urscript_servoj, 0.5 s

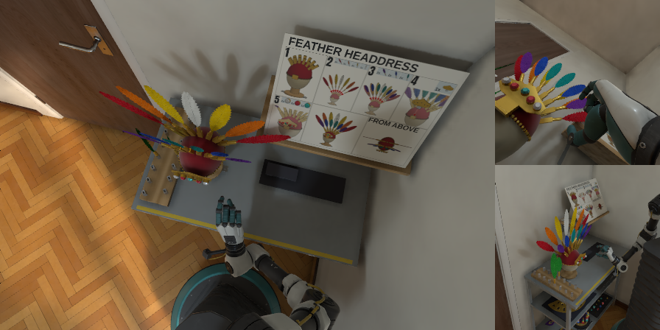R joints -29 20 78 -129 -87 133, 262 -403 211, 59 -81 6, 16 19 97, 40, tips 15 9 115, 15 85 116, 7 43 74, -10 39 65, -21 39 59. Torso joints 449. Base. Camera 115 -297 1171, 16 -23 -96, -80 -60 1
servoj([-0.5084, 0.3465, 1.3700, -2.2459, -1.5118, 2.3295])
rq_move(150)
set_thumb([0.015, 0.009, 0.115])
set_index([0.015, 0.085, 0.116])
set_middle([0.007, 0.043, 0.074])
set_ring([-0.010, 0.039, 0.065])
set_little([-0.021, 0.039, 0.059])
set_torso([0.449])
set_base([0.000, 0.000, 0.0000])

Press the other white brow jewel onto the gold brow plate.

servoj([-0.5437, 0.3517, 1.4013, -2.2412, -1.5253, 2.3215])
rq_move(149)
set_index([0.014, 0.085, 0.117])
set_ring([-0.010, 0.040, 0.065])
set_little([-0.021, 0.039, 0.060])
